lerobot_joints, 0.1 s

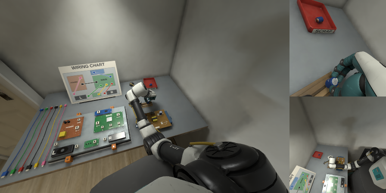R joints 28 -5 83 -39 -93 61, 530 -286 53, 0 1 -100, 38 -92 -1, 13, tips 16 31 124, 24 61 125, 6 58 125, -10 40 59, -21 39 54. Torso joints 382. Base. Head -25 45. Camera 75 -37 636, 63 -30 -72, -42 -91 1
{"j1.pos": 27.9, "j2.pos": -5.5, "j3.pos": 82.9, "j4.pos": -38.8, "j5.pos": -93.3, "j6.pos": 61.4, "grip.pos": 14, "thumb_x.pos": 15.6, "thumb_y.pos": 30.8, "thumb_z.pos": 124.2, "index_x.pos": 24.2, "index_y.pos": 60.9, "index_z.pos": 124.9, "middle_x.pos": 6.5, "middle_y.pos": 57.7, "middle_z.pos": 125.4, "ring_x.pos": -9.5, "ring_y.pos": 40.2, "ring_z.pos": 59.4, "little_x.pos": -20.9, "little_y.pos": 39.1, "little_z.pos": 53.8, "t1.pos": 382.2, "forward.pos": 0.0, "left.pos": 0.0, "turn_left.pos": 0.0, "pan.pos": -25.0, "tilt.pos": 44.9}

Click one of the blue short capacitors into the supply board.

{"j1.pos": 26.4, "j2.pos": -4.5, "j3.pos": 90.9, "j4.pos": -34.3, "j5.pos": -92.6, "j6.pos": 48.7, "grip.pos": 0, "thumb_x.pos": 16.8, "thumb_y.pos": 47.7, "thumb_z.pos": 118.8, "index_x.pos": 22.4, "index_y.pos": 53.8, "index_z.pos": 122.5, "middle_x.pos": 5.5, "middle_y.pos": 48.4, "middle_z.pos": 121.3, "ring_x.pos": -9.6, "ring_y.pos": 41.3, "ring_z.pos": 57.2, "little_x.pos": -20.7, "little_y.pos": 39.6, "little_z.pos": 53.1, "t1.pos": 382.3, "forward.pos": 0.0, "left.pos": 0.0, "turn_left.pos": 0.0, "pan.pos": -25.0, "tilt.pos": 44.9}
